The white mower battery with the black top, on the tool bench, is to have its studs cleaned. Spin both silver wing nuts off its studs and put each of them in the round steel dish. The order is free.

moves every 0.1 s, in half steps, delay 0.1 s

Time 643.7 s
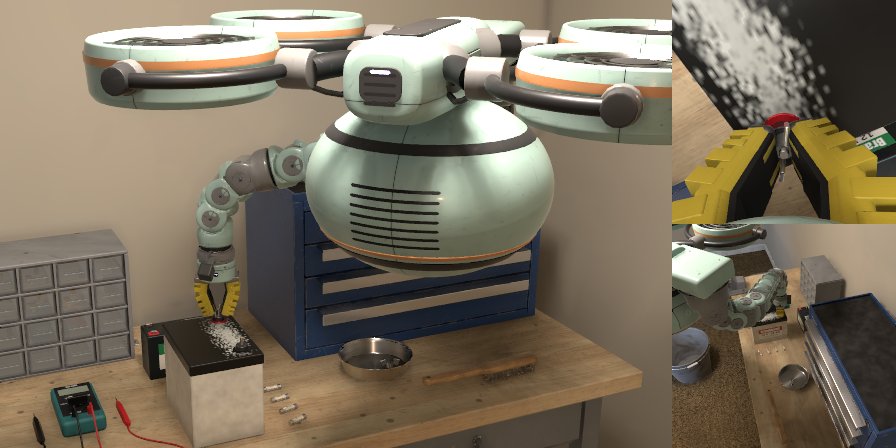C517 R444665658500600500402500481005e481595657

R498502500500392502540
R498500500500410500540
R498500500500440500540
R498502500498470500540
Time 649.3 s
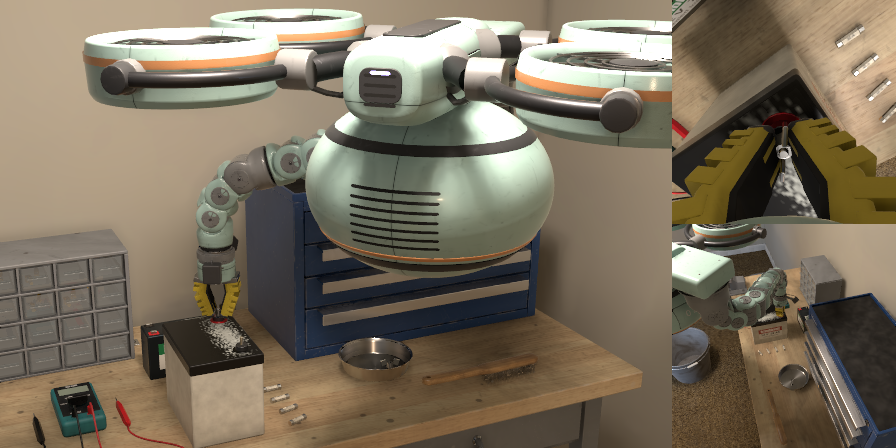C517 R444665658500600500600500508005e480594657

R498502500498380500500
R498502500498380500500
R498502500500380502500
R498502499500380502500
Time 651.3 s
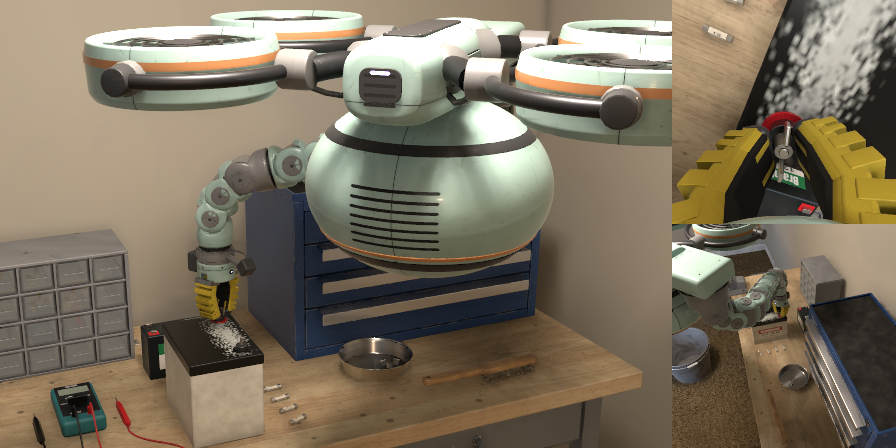C517 R444665659500600500449500414019e481595657

hold
hold
hold
hold
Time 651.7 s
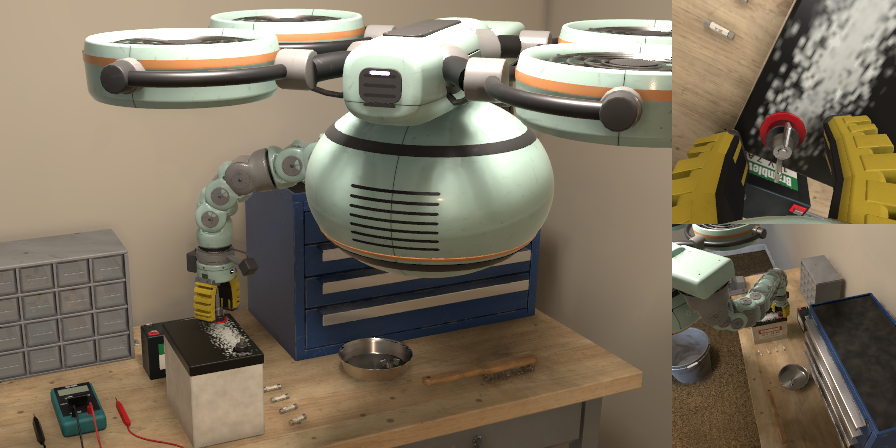C517 R444665658500600500452500412048e481595657

R500500500500548500500
R500500500500596500500
R500500500500616500500
R500500500500618500500e499500502
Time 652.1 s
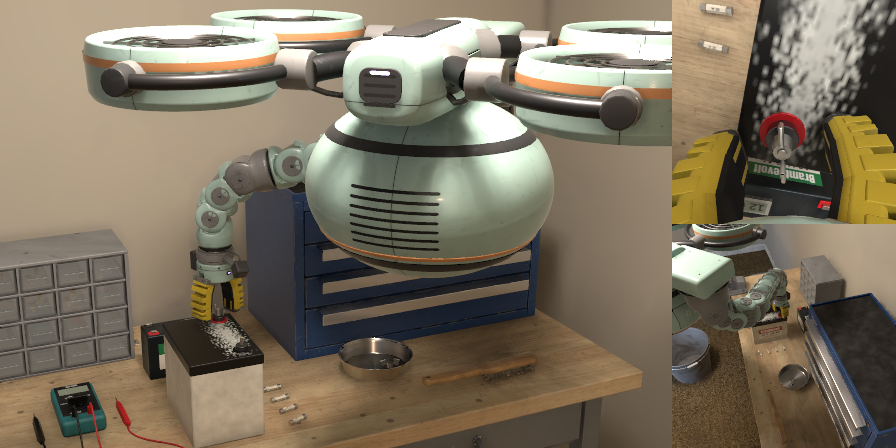C517 R444665658500600500426500433048e481595657

R500502500500620500500
R500502500500618500500
R500500500500618498500e496500501
R500500500500618498500
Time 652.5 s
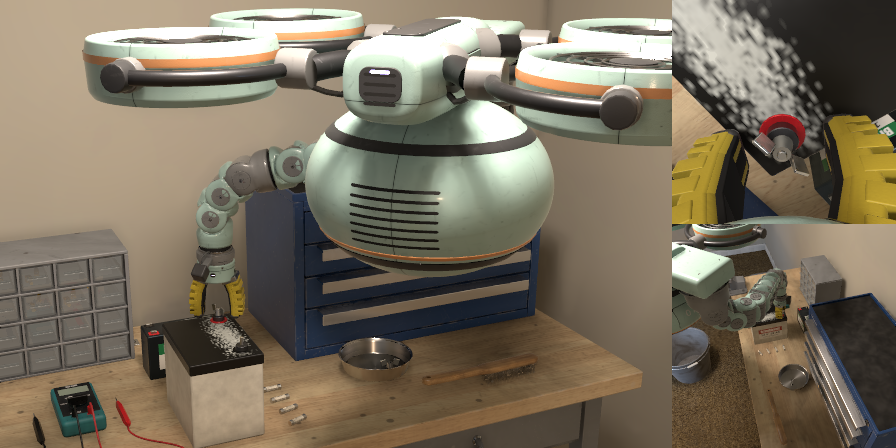C517 R444665658499600500401499514048e481596657

R500500500502618500500
R502500500502618500500e498498500
R500500500500618500500
R500500500500618500500
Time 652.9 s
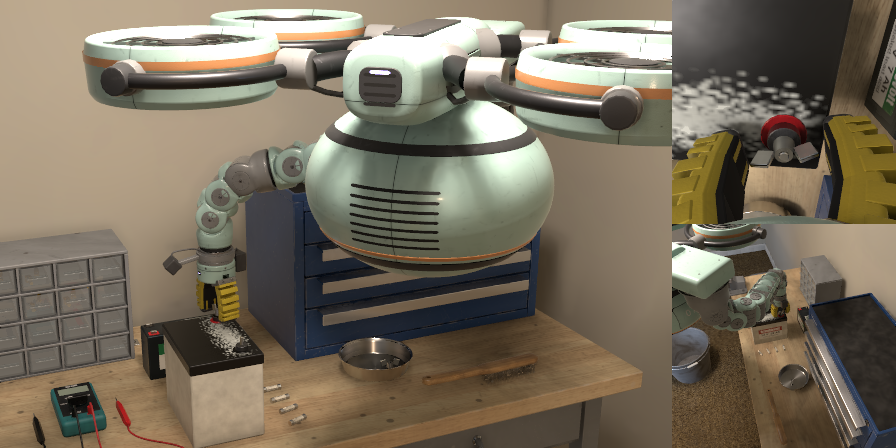C517 R444665658500600501447500585048e481595656

R500502500500618500500e497500503
R500500500500618500500
R500500500500618500500
R500500500500618500500
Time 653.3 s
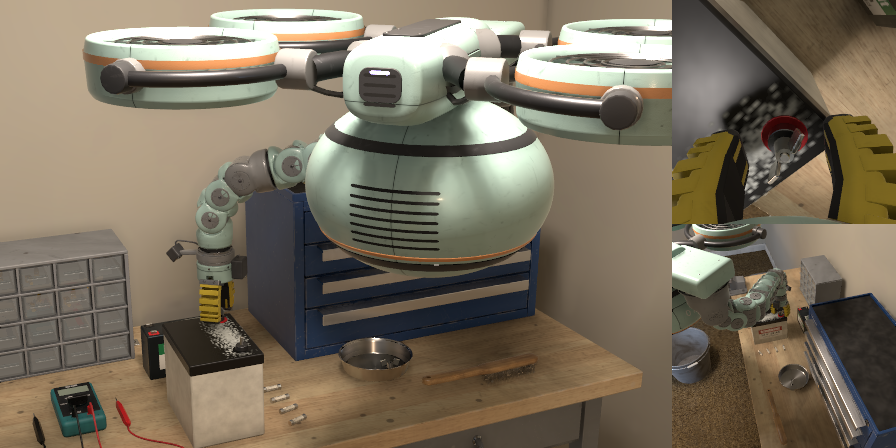C517 R444665658500600500530500595048e481595656

R500500500500618498500
R500500500500618498500
R500500500500618500500
R500500500500618500500
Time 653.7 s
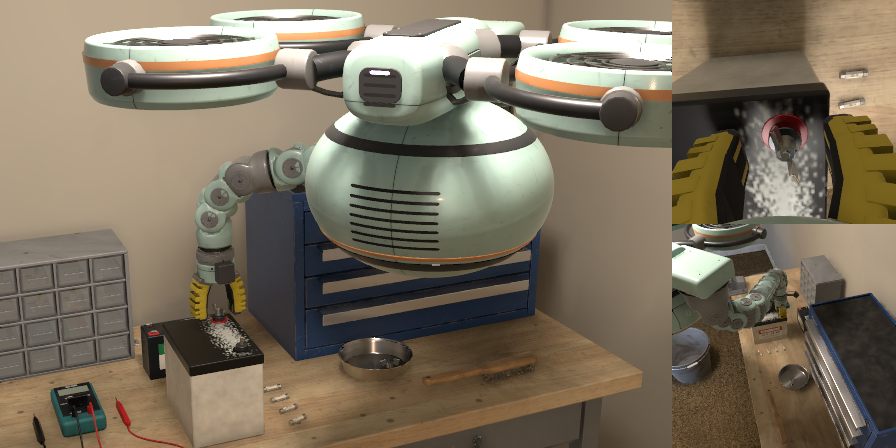C517 R444665658501600500592500538048e481597656

R500500500502618500500
R500502500502618500500
R500502500500618500500
R500502502500618500500
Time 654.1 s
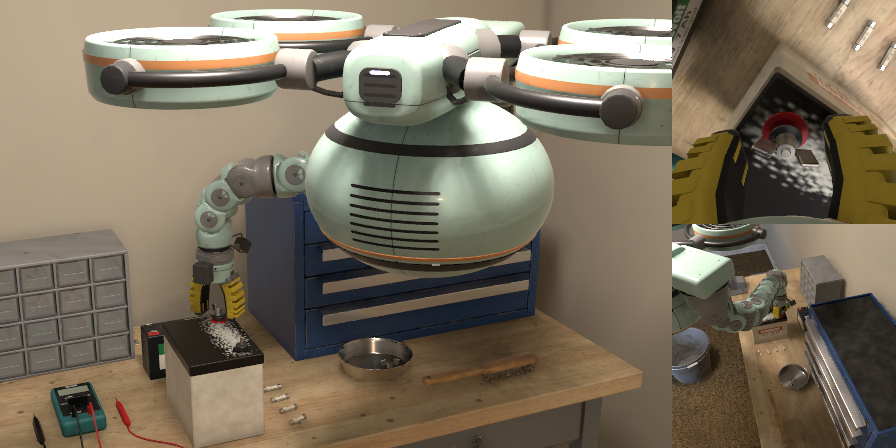C517 R444665658500600500589500454048e483601655

R502504500500618500500
R502504500502614500474
R500502500501584498500
R500500500501548498460
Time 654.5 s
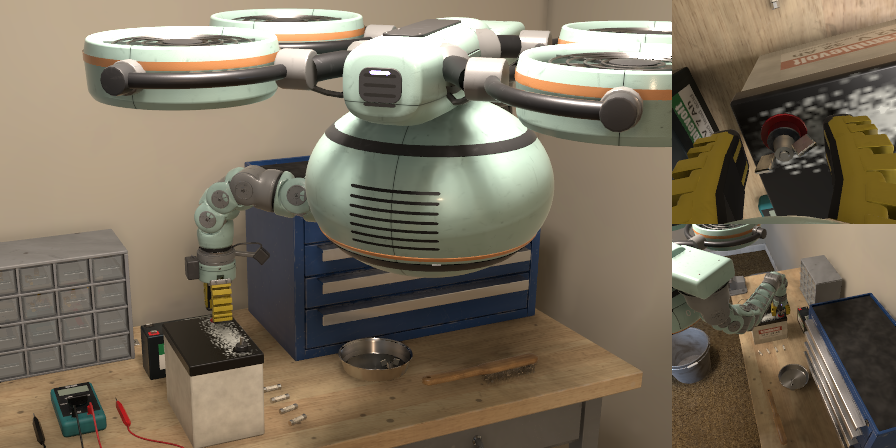C517 R444665658499600500523500403048e484610649

R500498502500522500460
R500500500500506500460
R498500500500500500460
R498500499500500500464
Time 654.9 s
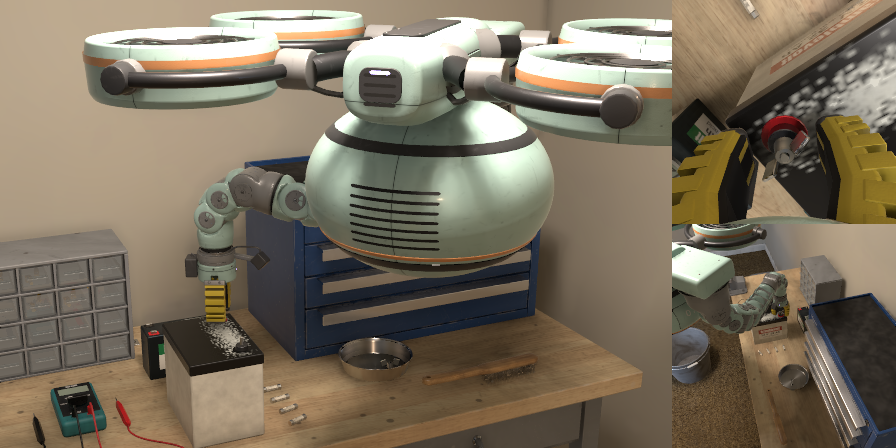C517 R444665659500600500500500400036e483611648

hold
R500500500
hold
hold
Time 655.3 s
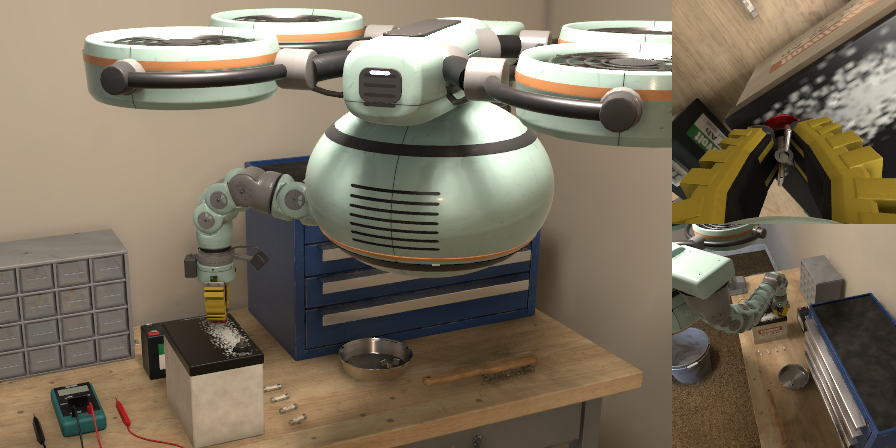C517 R444665658500600500500500400008e483610649

hold
R500502500500490500500
R500502500500450500500
R500502500500408502500
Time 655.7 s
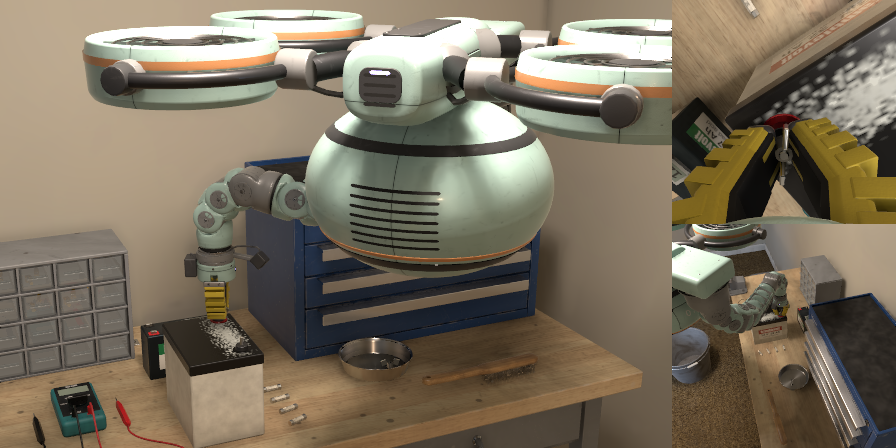C517 R444665658500600500502500400006e483610648

R498500500499388502500
R498500500498382500500e500456535
R498500499498382500500
R498500500498382500500
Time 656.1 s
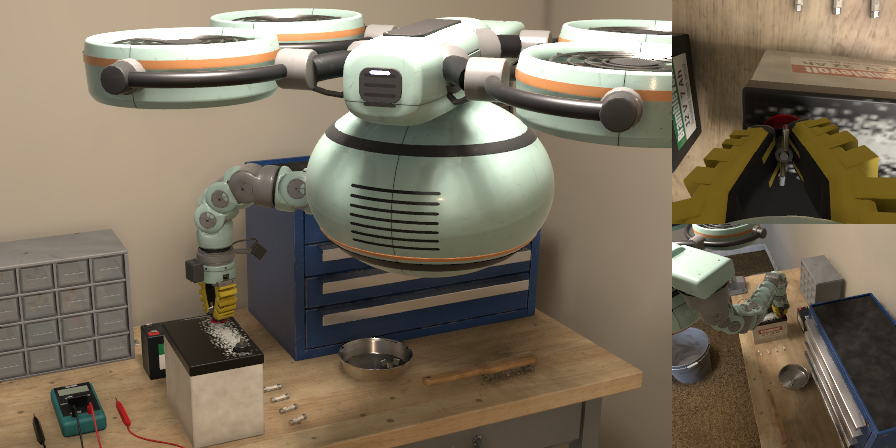C517 R444665658500600500570500429006e483605653

R498500499498382500500
R498498500498382500500
R498500500498382500500
R498500500500382500500
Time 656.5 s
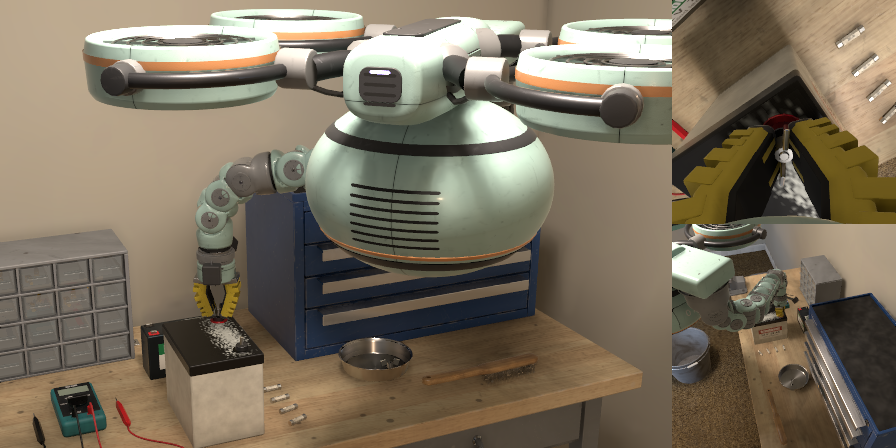C517 R444665658500600500600500508006e482597656

R498500500500382502500
R498500500499382502500
R498500500498382500500
R498500500500382500500
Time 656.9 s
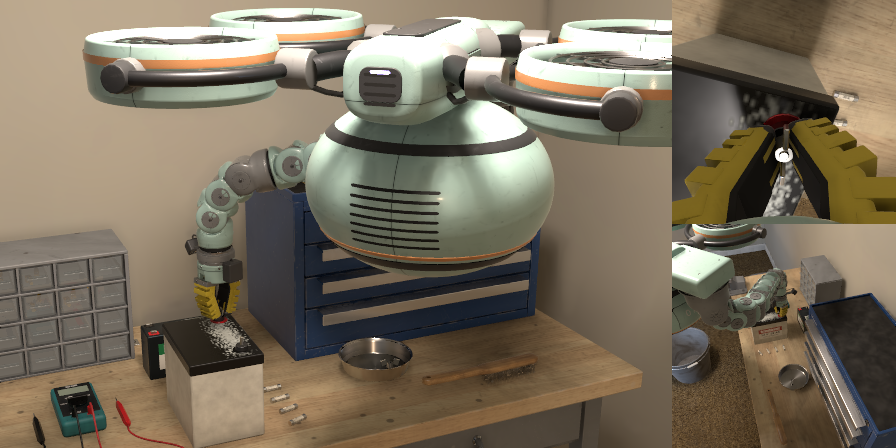C517 R444665658500600500558500581005e481595657

R498500500500382502500
R498500500500382500500
R498500500500382500500
R498500500500382500500
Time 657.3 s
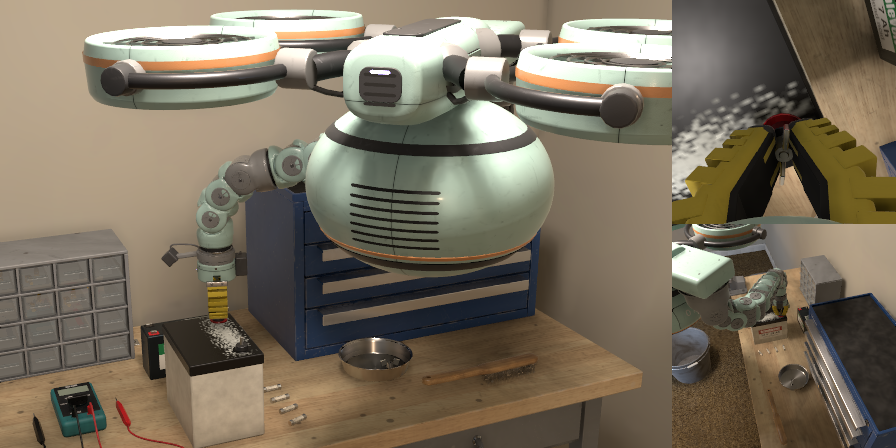C517 R444665658500600500476500597005e481595656

R498500500499382502500
R498500500499382502500
R498500500500382500500
R498500500500380500500
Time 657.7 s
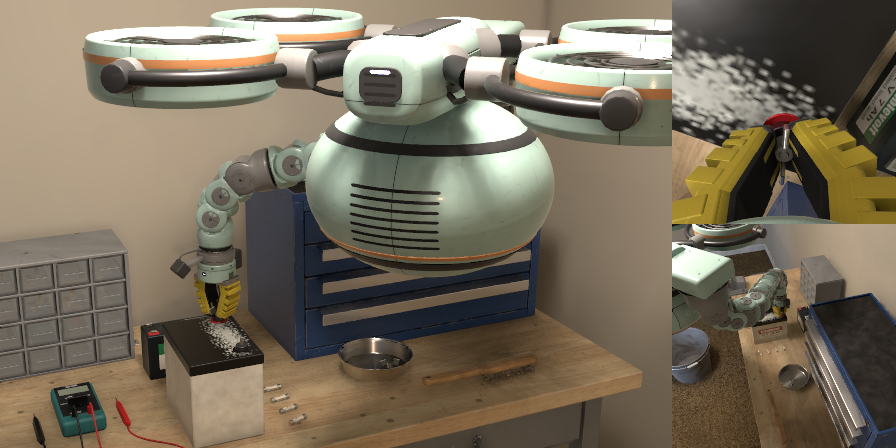C517 R444665658500600500410500544005e481595657

R498500500500380502500
R498500500499382502500
R498500500500382500500
R498500500500388500540
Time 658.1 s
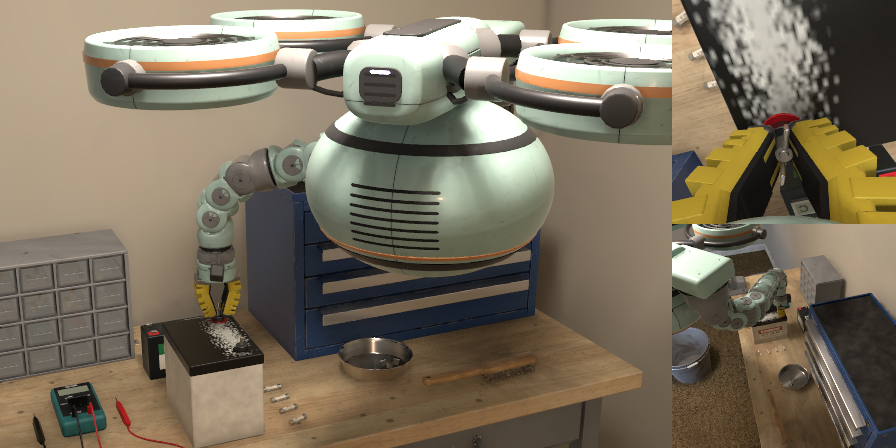C517 R444665658500600500409500459005e481595657

R498500500500416500540
R498500500500450500540
R500500498500478500540
R500500498500494500529
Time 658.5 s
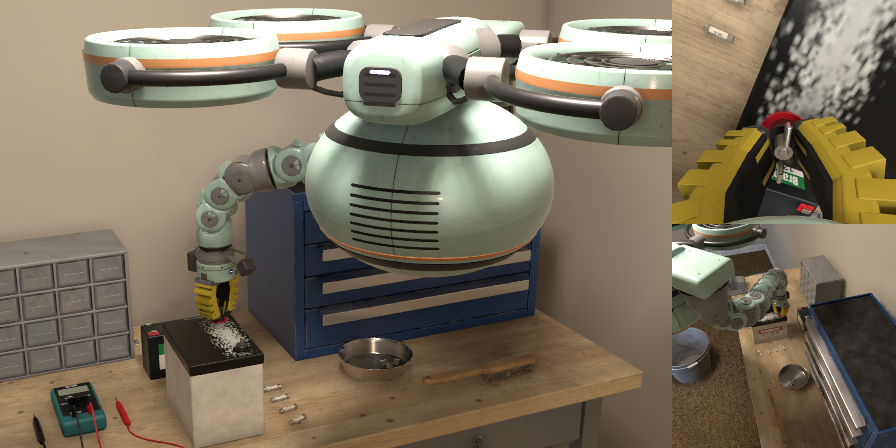C517 R444665659500600500450500414019e481595656

R500500500
hold
hold
hold
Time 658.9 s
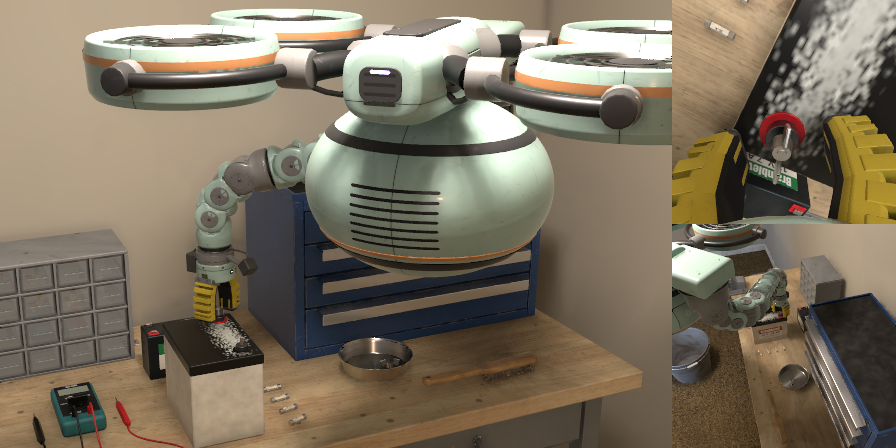C517 R444665658500600500452500412047e481595656

hold
hold
R500500500500544500500
R500502500500588500500
R500502500500608500500
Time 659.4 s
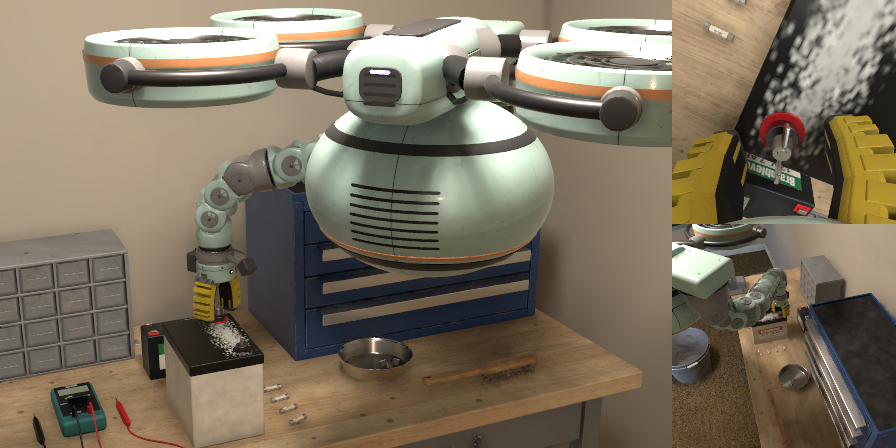C517 R444665658500600500442500419048e481595656

R500500500500608500500e499498502
R500500500500608500500
R500500500500608500500
R500500500500608500500
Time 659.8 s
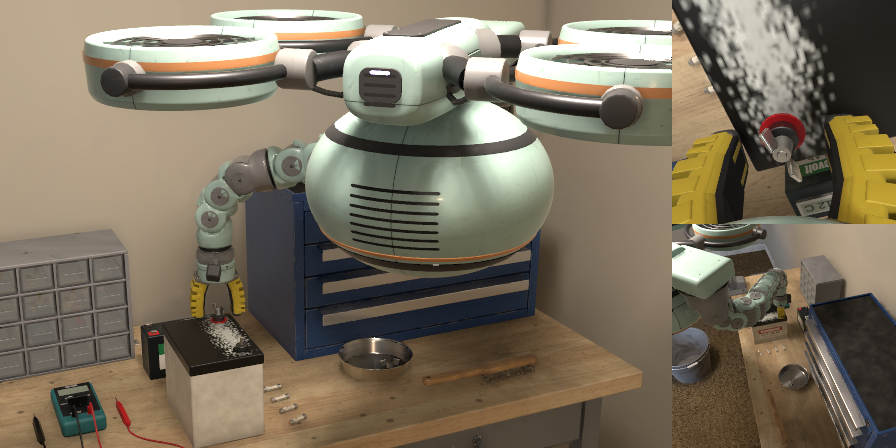C517 R444665658500600500401500484048e481595657

R500500500502608500500e496494499
R500502500502608500500
R500500500500608500500
R500500500500610500500
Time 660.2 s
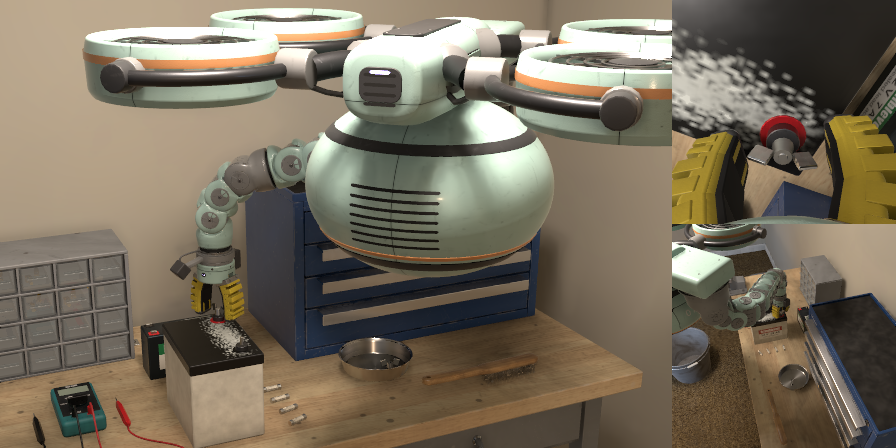C517 R444665658500600501420499560048e481595656

R500500500500610500500
R500500500500608500500
R500500502500602500473e496492501
R500500500500578498500
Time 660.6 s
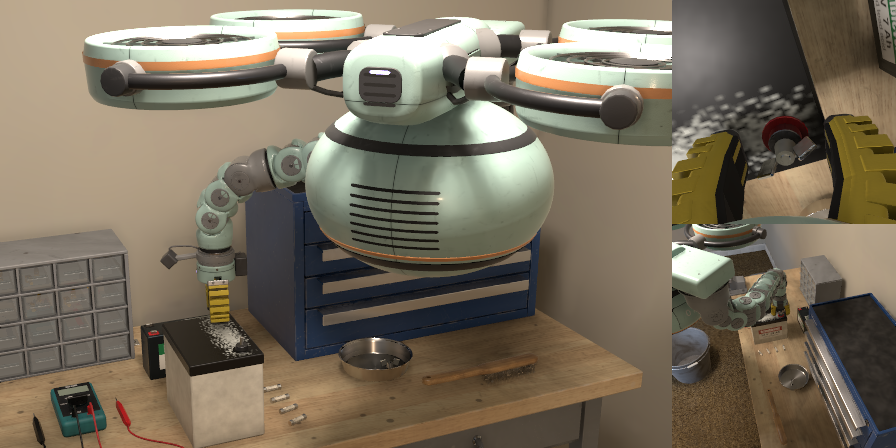C517 R444665658500600500487500599048e481595656

R500498500500548500460
R500500498500522500460
R500500500500506500460
hold
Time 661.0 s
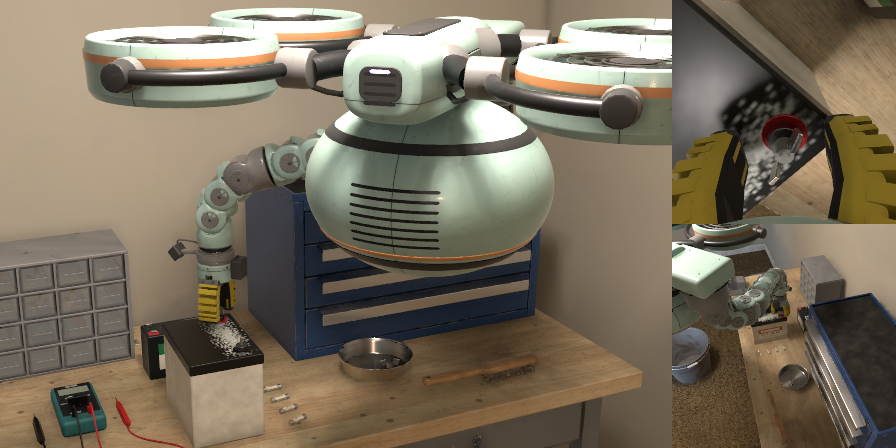C517 R444665659500600500527500596048e480593656

hold
hold
hold
R500500500500500500460
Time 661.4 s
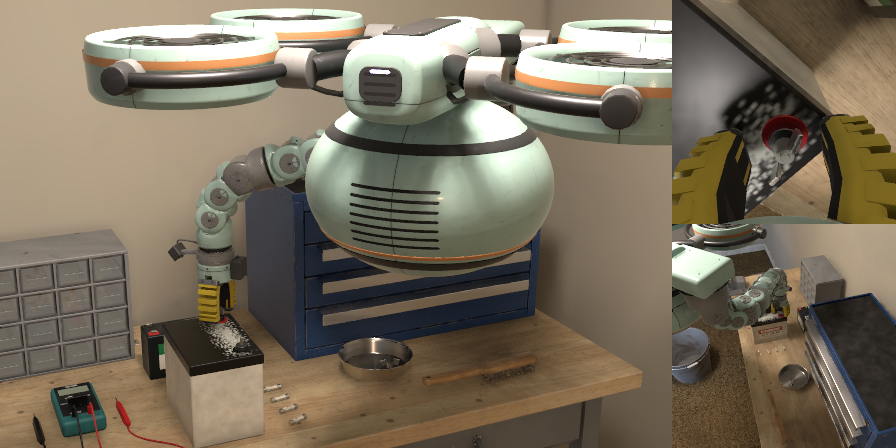C517 R444665658500600500527500596042e480594656

R500500500500500500466
hold
hold
hold
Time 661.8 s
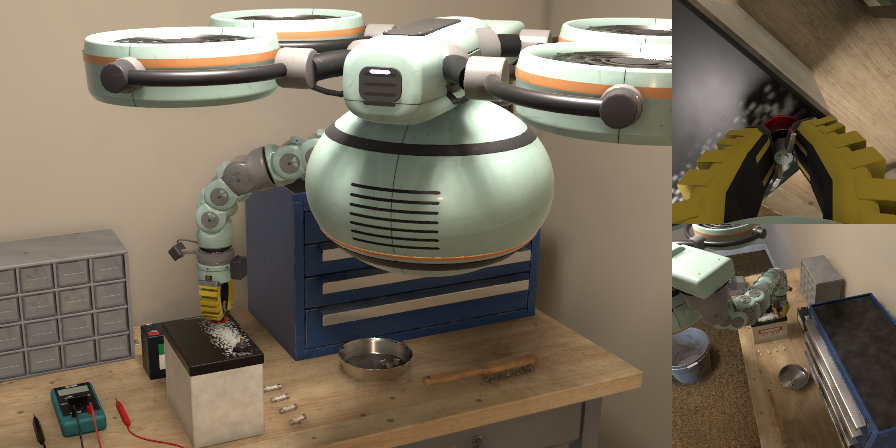C517 R444665659500600500527500596010e480594656

hold
hold
R498502500500492500500
R498502500500456500500
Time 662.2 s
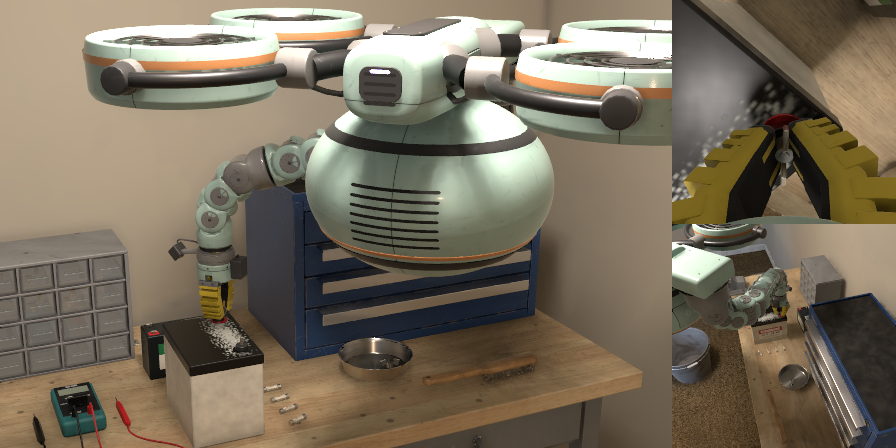C517 R444665658500600500527500596006e480593656

R498502500500416500500
R498502500500394500500
R498502500500390502500
R498502500499390502500
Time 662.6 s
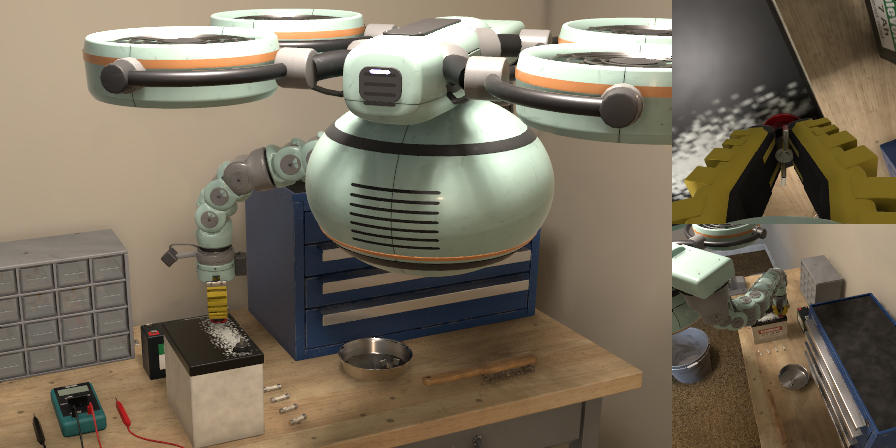C517 R444665658501600500477500597006e480594656

R498502500498390500500
R498502500500388500500
R498502500500388502500
R498502500500390502500
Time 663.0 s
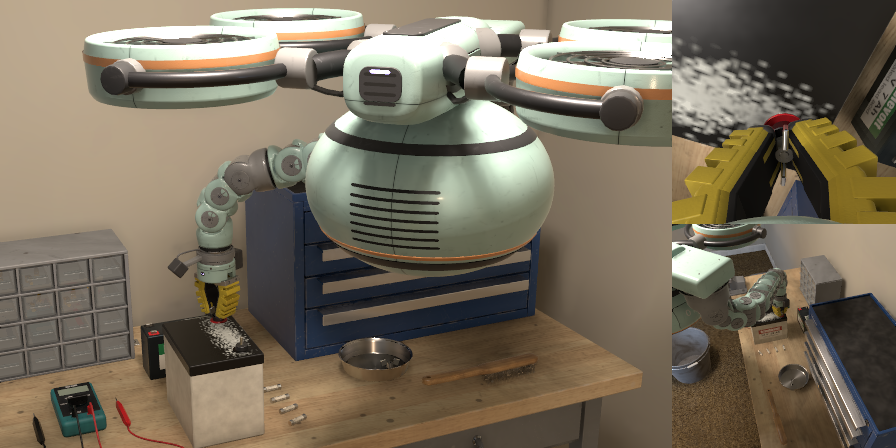C517 R444665658500600500414500551005e481595656

R498502500500390502500
R498502500500390500500
R498500500500390500500
R498500500499400502500
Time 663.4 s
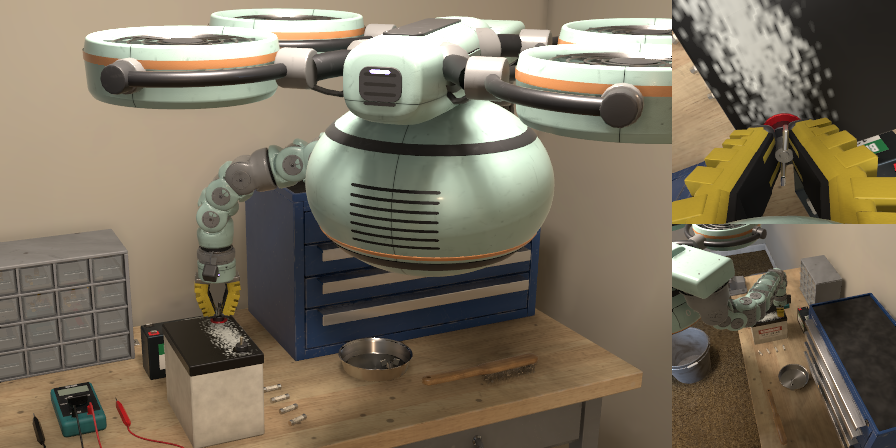C517 R444665658500600500404500473005e481595656

R498500500499416502500
R498498500500442500500
R498494500500468500500
R498494500500486500500
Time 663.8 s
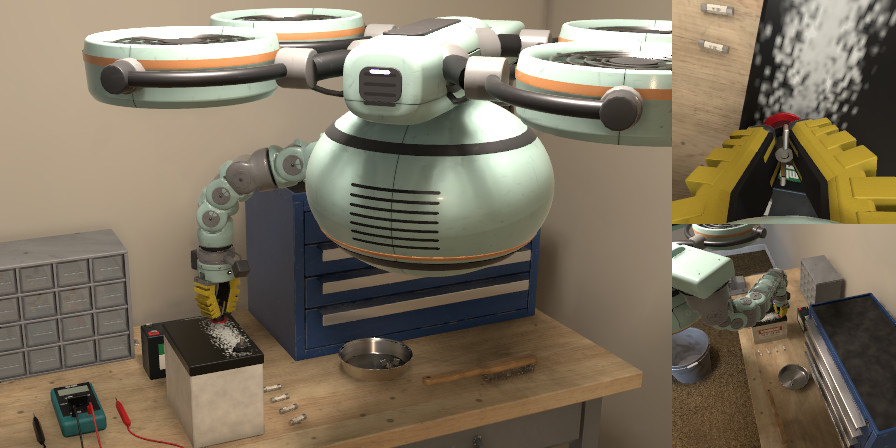C517 R444665658500600500436500423005e481595657

hold
hold
R498498500
R498494500
R498490500
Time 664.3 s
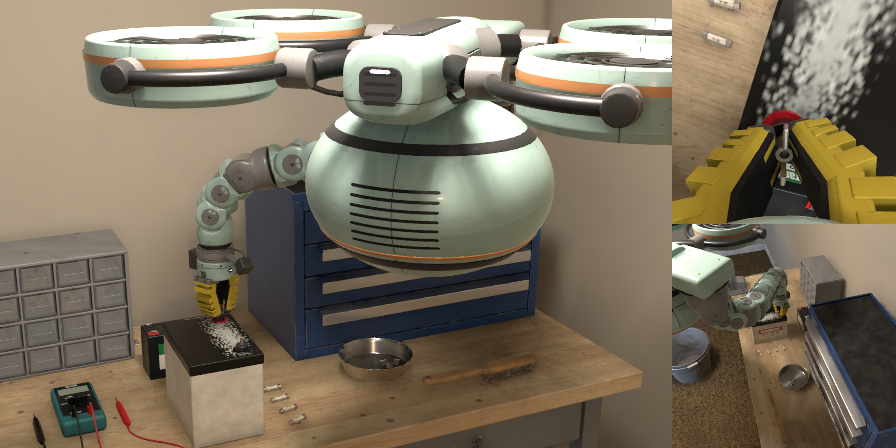C517 R444664659500600500441500419005e481594657

R498488500
R498488500
R498486500
R500484500
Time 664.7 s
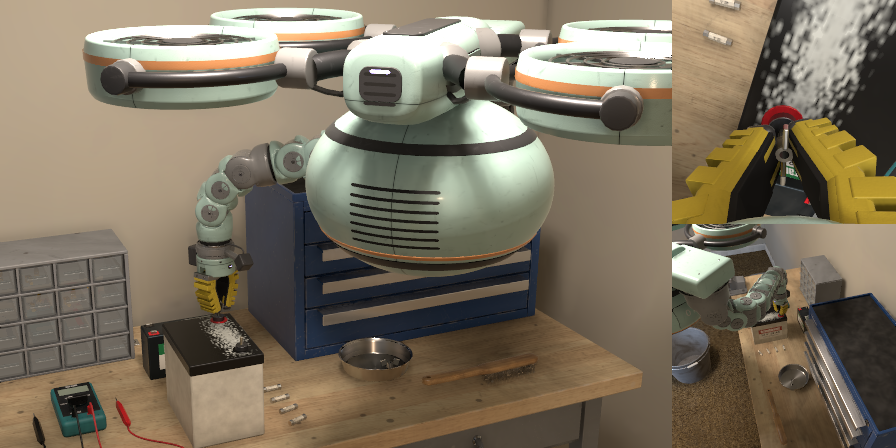C517 R444662658500600500441500419005e481593657

R502482500
R502484500
R500488500
R500494500
